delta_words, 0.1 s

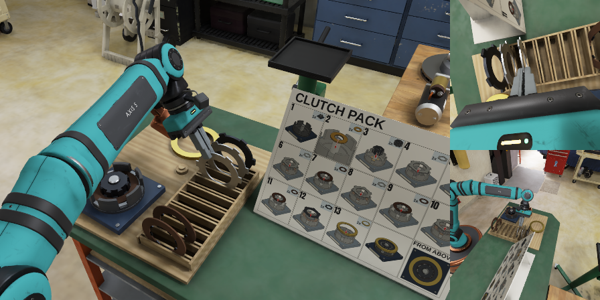R -47 610 697, 43 87 -25, -50 0 -87, 3. Base. Camera 1629, -1 65 76, 100 1 0

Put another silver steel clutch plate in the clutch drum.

R up 3 tipaway 0 close 3
